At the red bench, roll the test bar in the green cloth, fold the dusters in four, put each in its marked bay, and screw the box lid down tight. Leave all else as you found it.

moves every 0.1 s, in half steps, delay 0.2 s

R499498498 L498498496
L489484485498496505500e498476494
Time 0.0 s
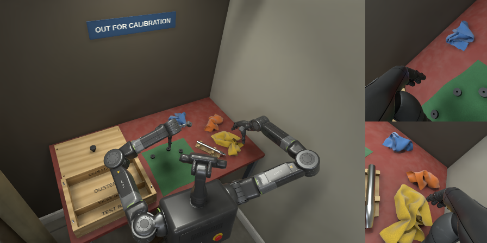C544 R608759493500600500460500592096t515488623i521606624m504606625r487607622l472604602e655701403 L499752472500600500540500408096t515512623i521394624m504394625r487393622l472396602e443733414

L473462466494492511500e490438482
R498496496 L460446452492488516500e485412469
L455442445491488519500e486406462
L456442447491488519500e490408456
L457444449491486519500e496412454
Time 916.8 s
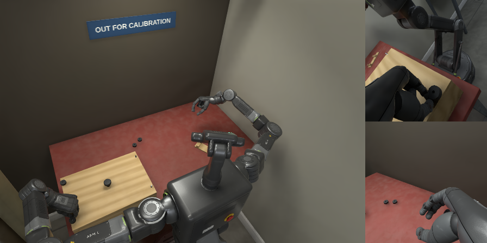C544 R541736515449576460430491571022t515528625i524566625m506566626r490541566l479539560e635719463 L401769365500600501400500502000t516460621i517448624m506455563r490457556l478459551e418709306

Li501507498
hold
hold
L500498500t500497500i501506498r499500501
Lt500504501i500496500m500502503r499500503l501501502
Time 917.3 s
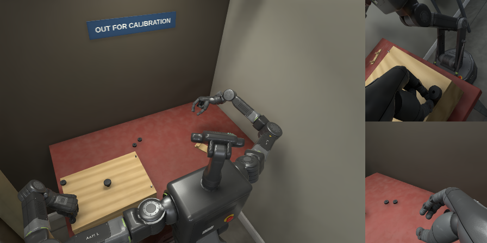C544 R541735515449576460430491571022t515528625i524566625m506566626r490541566l479539560e635719463 L401769364500600501400500491000t516460621i517449624m506455563r490457556l478459551e418709304

Lt500512502i499485501m500501508r500502508l501502505
Lt500515502i498481502m500501507r500502506l501503505
Li498479502r500501503l500501506
Li498485501m500500502r500500502
Li499489500m500500502r500500502
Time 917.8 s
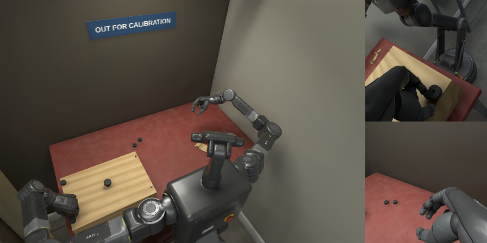C544 R541735515449576460430491571022t515528625i524566625m506566626r490541566l479539560e635719463 L400769364500600501400500491008t515471624i516439624m507456569r490459562l479461556e418709304

Lm500500502r500500502
Li500498500m500500503r500500502
Li500501501
Li500503501
Li500504500
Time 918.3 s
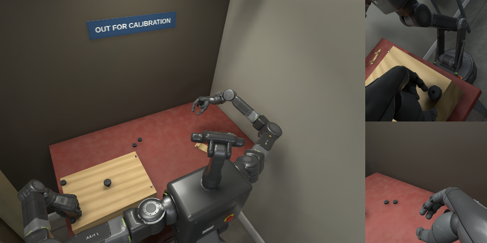C544 R541735515449576460430491571022t515528625i524566625m506566626r490541566l479539560e635719463 L401769364500600501400500491022t515477624i515424625m507456574r490459565l478461560e418709304

Li500504500
Li500505500
hold
Li500505500
L500498500
Li501504499
hold
Li500499500
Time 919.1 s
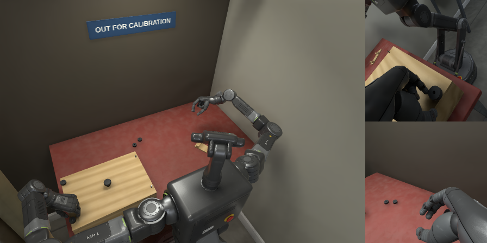C544 R541735515449576460430491571022t515528625i524566625m506566626r490541566l479539560e635719463 L401769364500600501400500491018t515477624i515430626m507456574r490459566l479461560e418709304

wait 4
L502498499
hold
hold
hold
L502498499500488500500
L506498498500464500500
L507498495500444500500
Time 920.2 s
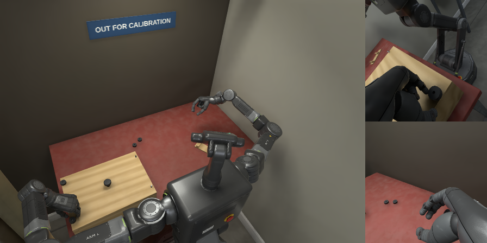C544 R541735515449576460430491571022t515528625i524566625m506566626r490541566l479539560e635719463 L401769364500600501401500490018t515477624i515430626m507456574r490459566l479461560e419709304

L506498493502436499500
L506498493502434499500
L507498495500436500500
L506498498500436500500
L504498500500436500500
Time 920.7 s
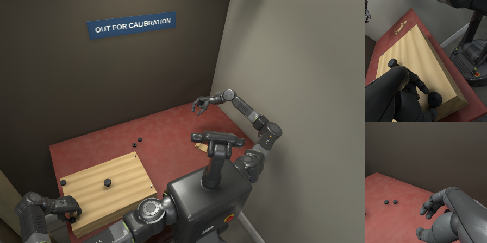C544 R541735515449576460430491571022t515528625i524566625m506566626r490541566l479539560e635719463 L402769363500600501418500442018t515477624i515430626m507456574r490459566l479461560e425708294

L504498498500436500500
L504498498502448499500t502498500
L504498498502472499500t504498500
L504500498500492500500t507498500
L503498501500504500500
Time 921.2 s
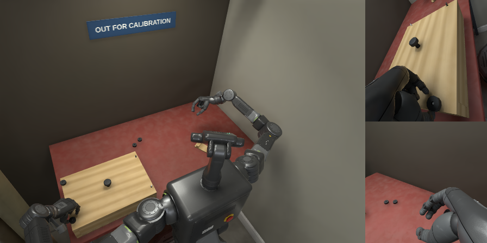C544 R541735515449576460430491571022t515528625i524566625m506566626r490541566l479539560e635719463 L402768363499600501457501410019t510478624i515430626m507456574r490459566l479461560e434705283

L503498501500506500500t509497501
hold
L506498500t509497500
hold
L506498500498508501500t509497499
L506498500497524499500t510497499
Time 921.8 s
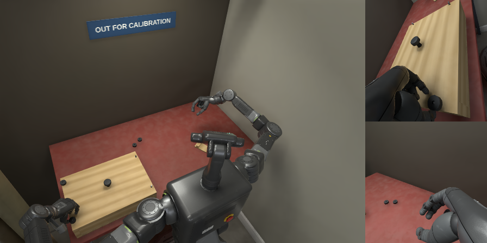C544 R541735515449576460430491571022t515528625i524566625m506566626r490541566l479539560e635719463 L402768363499600502457501410019t512477625i515430626m507456574r490459566l479461560e434705282

L506498500499536498500
L506498500500542500500
L506498500500542500500t508496500
L506498500500542500500
L504498500498536501500t505496500
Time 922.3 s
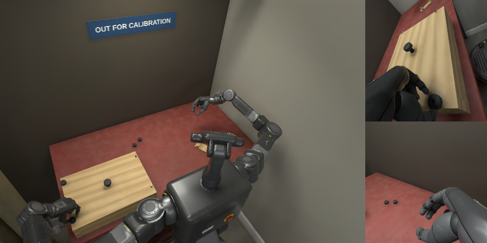C544 R541735515449576460430491571022t515528625i524566625m506566626r490541566l479539560e635719463 L402768363499600502439501421019t516477624i515430626m507456574r490459566l479461560e431706286

L504498498t504496499
L504498498499508498500t502496499
L504498498
L504498500500502500500t501497499
Lt500497500
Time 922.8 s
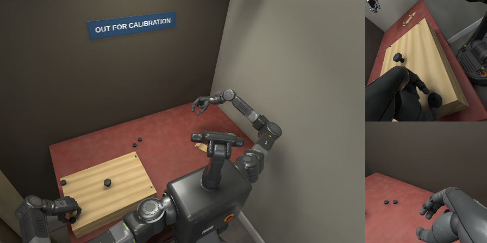C544 R541735515449576460430491571022t515528625i524566625m506566626r490541566l479539560e635719463 L402768363499600502423501436018t519476624i515430626m507456574r490459566l479461560e427706290

hold
Lt499498500i500503500
Lt498500500i500506500
L500498500i500506500
Li500506500
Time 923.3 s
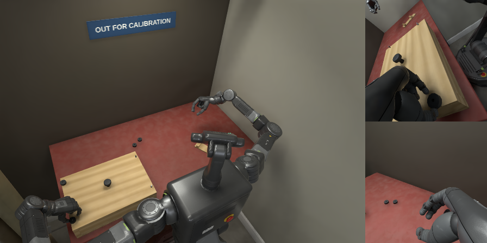C544 R541735515449576460430491571022t515528625i524566625m506566626r490541566l479539560e635719463 L402768363500600502423501437018t517477625i515432626m507456574r490459566l479461560e427706290

Li501506500
Lt499500500i501507500
Li501507500
Li500507500
Lt500496499i500503499
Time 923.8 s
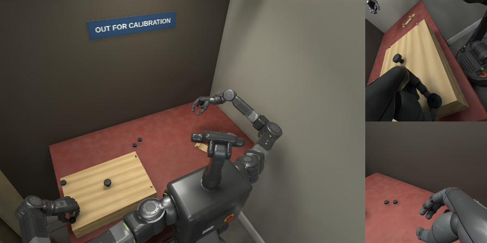C544 R541735515449576460430491571022t515528625i524566625m506566626r490541566l479539560e635719463 L402768363500600502422501437013t515477625i516442626m507456574r490459566l479461560e427706291

Lt500491498i501507497m500500499r500500499l500500499
Lt501489497i502510495m500500497r500500497l501500497
L500500500t501488497i502510495
L500502500i502510495m500500497r500500497l501499497
L502502499t501488497i502512495m500500497r500500497l501500498
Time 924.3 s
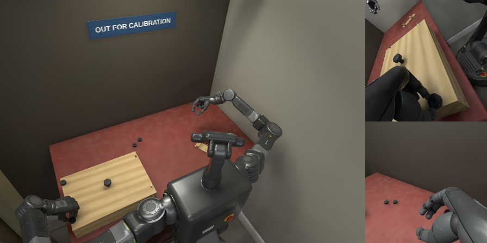C544 R541735515449576460430491571022t515528625i524566625m506566626r490541566l479539560e635719463 L402768363499600502422501437009t515474624i516445626m507456572r490459564l479461558e427706291

Lt501490498i502510496m500500497l500500498
L502502499t501489498i502511496m500500497r500500497l500500498
Lt501488498i502512496m500500497l500500498
Lt501487497m500500497r500499497l500499498
Li502512495m500500497l500499498
hold
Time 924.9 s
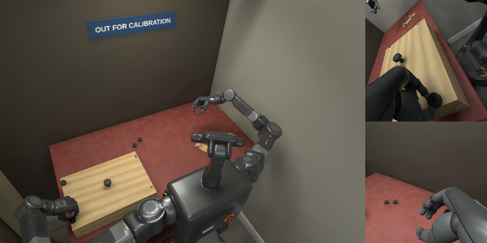C544 R541735515449576460430491571022t515528625i524566625m506566626r490541566l479539560e635719463 L402769363499600502422501437007t515473624i516445625m507456567r490459559l479460554e427706291

L502502499m500499497r500499498l500499499
L502502499
hold
L502502499
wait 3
L500502500
hold
hold
L502502499
hold
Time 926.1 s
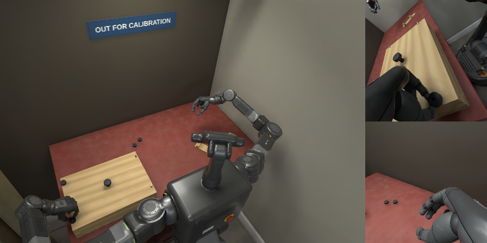C544 R541735515449576460430491571022t515528625i524566625m506566626r490541566l479539560e635719463 L402769363499600502422501437006t515472624i516447625m507455563r490458556l478459551e427707291

hold
L502502499498504501500
L502502499498512501500
L501502502500518500500
L501502502500520500500
L502502499500520500500
L501500497500520500500r499499500l500500499
L502502499499522498500i501508497
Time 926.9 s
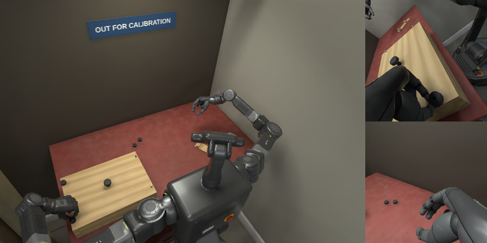C544 R541735515449576460430491571022t515528625i524566625m506566626r490541566l479539560e635719463 L402769364499600502416501445000t514466622i517450623m507455563r490458556l478459551e425707294

L502502499497522499500
L502502499498520501500t501495499
L501502497500520500500i501508498
L501504497500520500500
L500504500500520500500t501494499i501508497
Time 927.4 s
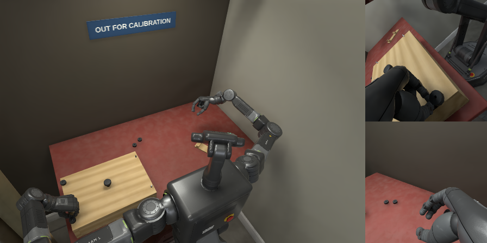C544 R541735515449576460430491571022t515528625i524566625m506566626r490541566l479539560e635719463 L402769364500600502408501461000t515464622i517452623m507455563r489457556l478459551e422708298

L499504498498520501500t501493499i501508497
L499504498498522501500t501493498
L501502497500522500500t501493498i502509497
L502504499500520500500t499502502i499496502m500501508r501502507l501502506
L502504499500520500500t500499501m499501512r501503510l501502509
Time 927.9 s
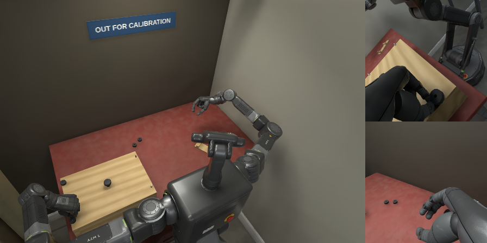C544 R541735515449576460430491571022t515528625i524566625m506566626r490541566l479539560e635719463 L402769365500600501402500478000t515464623i517453624m507455563r489457556l478459551e420708301

L501504497500522500500t500498501i499497501
L501504497500522500500t500496500
L502504499499520498500t499496500m500500501
L500500500500498500500t499496500
Lt499495500
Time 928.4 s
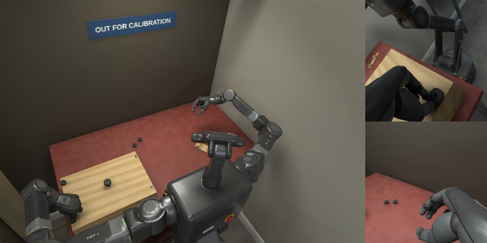C544 R541735515449576460430491571022t515528625i524566625m506566626r490541566l479539560e635719463 L403769365500600502400500496000t516463624i517449625m506456574r490460566l479461559e418709304

Lt499498499i500503499
Lt500493497i501508497m500500499r500500499l500500499
Lt501488495i502513495m500500497r500500497l500500497
L500498500t501486495i502513495r500500498l501500498
Lt501494498i501505498
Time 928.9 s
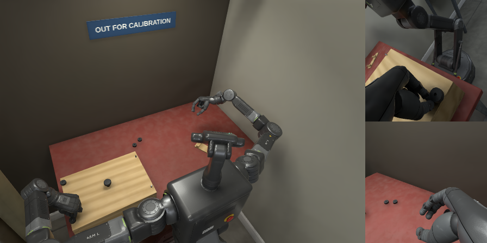C544 R541735515449576460430491571022t515528625i524566625m506566626r490541566l479539560e635719463 L403769365499600502400499495000t515461624i517449625m506456574r490460566l479461559e418709304

Lt500507500i499491501m500500501r500500501l500500501
Lt500516501i498483501m500500503r500500502l500500502
Lt500516501i498480501
Li499483499
Li499488499
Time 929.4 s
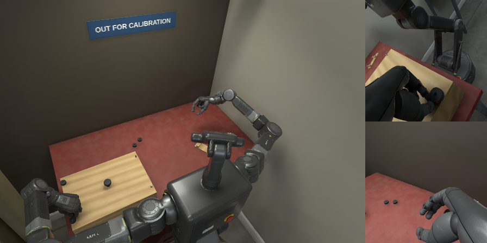C544 R541735515449576460430491571022t515528625i524566625m506566626r490541566l479539560e635719463 L402769365500600502400500496001t515466624i516444625m506456573r491460565l479461558e418709304

hold
Li500501500
hold
Li500504501
hold
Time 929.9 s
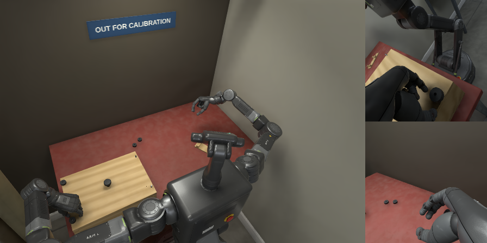C544 R541735515449576460430491571022t515528625i524566625m506566626r490541566l479539560e635719463 L402769365500600502400500496020t515477625i515426625m506456574r491460566l479461559e418709304

Li500502500
hold
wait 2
L502498499500496500500
L501500497500482500500
L501500493500466500500
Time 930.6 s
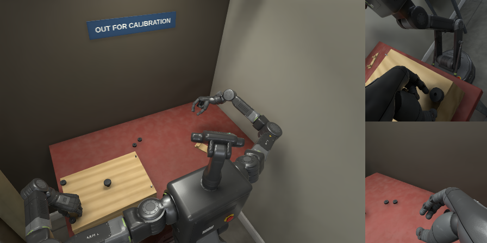C544 R541735515449576460430491571022t515528625i524566625m506566626r490541566l479539560e635719463 L402769365500600502400500495019t515477625i515430625m506456574r491460566l479461559e418709304

L501498491500458500500
L501500493500456500500
L501500493500456500500
L502500495500460500500
L501498497501474502500
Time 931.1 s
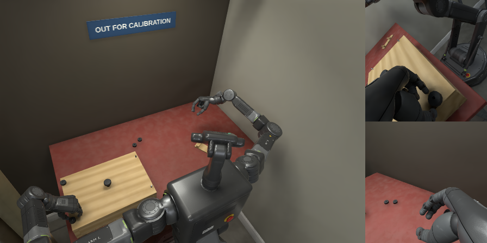C544 R541735515449576460430491571022t515528625i524566625m506566626r490541566l479539560e635719463 L403769363499600501407500464018t515477625i515430625m506456574r491460566l479461559e422707298

L501498497
L500500500500498500500
L500500500
hold
hold
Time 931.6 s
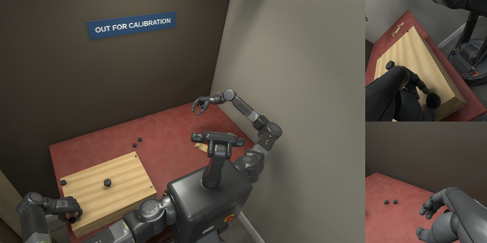C544 R541735515449576460430491571022t515528625i524566625m506566626r490541566l479539560e635719463 L403769362499600501413500450018t515477625i515430625m506456574r491460566l479461559e425706293

hold
Lt500494499i499504500
hold
Lt500499500i500505500
Li501506500
L499500503i501506500
Li501506500
Li500506500
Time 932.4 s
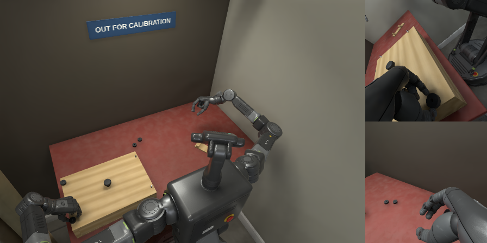C544 R541735515449576460430491571022t515528625i524566625m506566626r490541566l479539560e635719463 L403769362499600501413500450015t514476625i515434626m506456574r491460566l479461559e425706293

L500500500i500507500
Li500507500
Li501508499
Li501508499
Lt501487497i502513495m500500499r500500499l500500499
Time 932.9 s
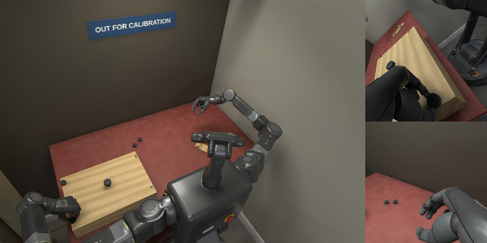C544 R541735515449576460430491571022t515528625i524566625m506566626r490541566l479539560e635719463 L403768362499600501413500450012t515476625i516442627m506456574r491460566l479461559e425706293

Lt502477493i504522490m500500497r500500497l500500497
L499502498t503469489i506529484
L499502498i505528486m500500497r500500497
Lm500500497r500500497l501499498
Li505528486m500500497l501499498
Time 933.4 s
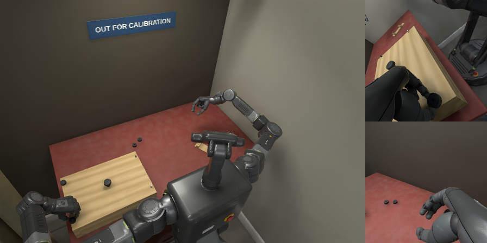C544 R541735515449576460430491571022t515528625i524566625m506566626r490541566l479539560e635719463 L403769363499600502413500450007t514473624i517445626m506456572r491460563l479461557e425706294

L502502499m500500497r500500497l500499498
hold
Lt507479492m500500497r499499497l500500498
L498502494t508482494i505526487m500500497l500499498
Lt507489496
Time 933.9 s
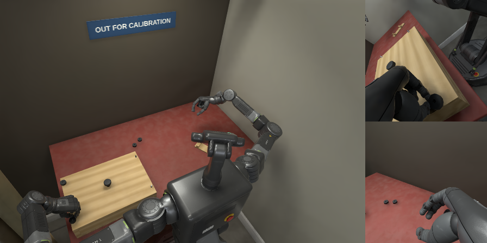C544 R541735515449576460430491571022t515528625i524566625m506566626r490541566l479539560e635719463 L403769364499600502413500451000t510456619i517450624m506456567r491460559l479459554e425706294

L495504498t507488496i505526487m500500497r500499499l500499498
L495504498t505507505i499496501m500500509r500500509l501502507
L495504498t505505505
L497504497t505503504
Lt505502503r500500502
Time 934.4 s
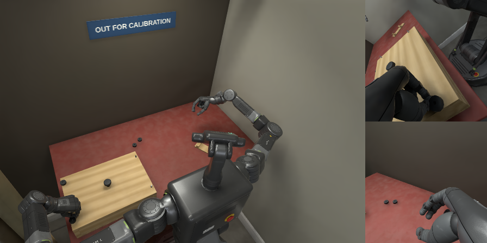C544 R542735515449576460430491571022t515528625i524566625m506566626r490541566l479539560e635719463 L404769364499600501413500450000t510456621i517449625m506457569r490460562l479460556e425706294

Lt506500501i501507498
L500500500t507489496i503518493m500500498r500500497l500500498
Lt508480490i505528487m500500497
Lt508478489i505528485m500500497r500500497l500500497
Li503527485m500500497r500500497
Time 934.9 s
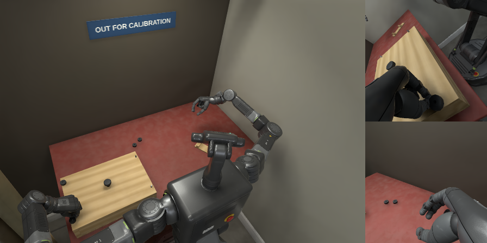C544 R541735515449576460430491571022t515528625i524566625m506566626r490541566l479539560e635719463 L404769364499600501413499450000t510454622i519449625m506456573r490460564l479461558e425706294

L497498497t509482491i504525486m500500497r500500497l501499498
L500500500500500500500l500500498
Lt509489494i503518490
Lt507506501i500500498m500500502r500500502l500500502
L497498497t505523504i497478502m500501504r500501503l500500503
